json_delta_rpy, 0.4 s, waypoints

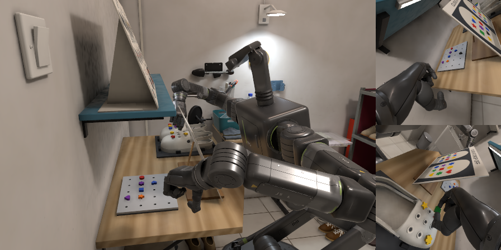R 375 -279 122, 21 0 -98, 4 100 1, 5, tips 18 32 107, 18 59 108, 7 44 68, -10 42 60, -22 41 55. L 469 328 130, 15 -23 -96, -50 82 -27, 23, tips 16 -20 106, 16 -73 107, 6 -44 74, -10 -40 66, -21 -39 59. Base. Camera 569 913 514, -19 -94 -29, -98 20 -1

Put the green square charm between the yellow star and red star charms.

{"right": {"position": {"x": 3.2, "y": 0.3, "z": -24.0}, "rotation": {"roll": 0.7, "pitch": 0.1, "yaw": -0.5}, "grip": 0.02, "thumb": {"thumb_x": 0.1, "thumb_y": 1.7, "thumb_z": -1.3}, "index": {"index_x": 1.0, "index_y": -4.3, "index_z": -2.2}, "middle": {"middle_x": 0.0, "middle_y": 0.0, "middle_z": 0.1}, "ring": {"ring_x": -0.1, "ring_y": 0.1, "ring_z": 0.0}, "little": {"little_x": 0.5, "little_y": -0.4, "little_z": -0.7}}, "left": {"position": {"x": 0.1, "y": 0.0, "z": -0.1}, "thumb": {"thumb_x": 0.5, "thumb_y": 0.5, "thumb_z": 0.0}, "index": {"index_x": 0.0, "index_y": -0.3, "index_z": 0.0}, "middle": {"middle_x": 0.0, "middle_y": -0.2, "middle_z": -0.5}, "ring": {"ring_x": -0.1, "ring_y": 0.3, "ring_z": 0.0}, "little": {"little_x": 0.0, "little_y": 0.5, "little_z": 0.3}}, "base": {"forward": 0.1, "left": 0.1, "turn_left": 0.0}}
